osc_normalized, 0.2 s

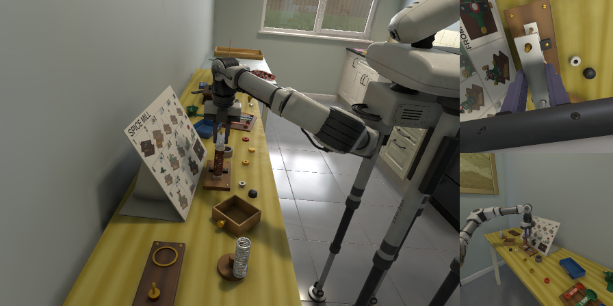R 710 46 1001, -1 -1 -100, -100 -4 1, 25. Camera 664 874 1402, 1 -88 -48, -99 -6 8

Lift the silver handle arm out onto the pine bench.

[0.000, 0.000, 0.000, 0.000, 0.000, 0.000, 1.00]
